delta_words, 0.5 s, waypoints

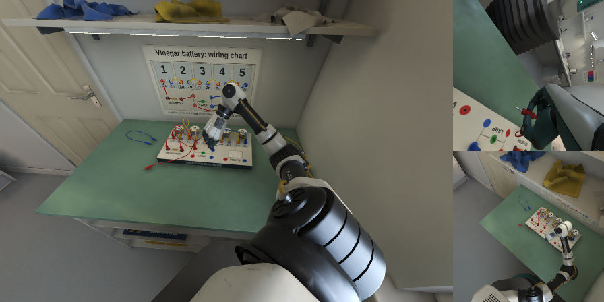R -67 460 489, -43 88 19, -23 9 -97, 1, tips 18 35 106, 18 57 108, 6 45 62, -10 43 56, -22 42 51. Base. Head -45 45. Camera 1483, 1 72 70, 100 -1 0

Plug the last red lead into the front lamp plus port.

R left 61 up 75 near 20 tipaway 4 ccw 8 tipleft 13 close 1t500507497i501493496m500499501r500500500l501499501 B500500500
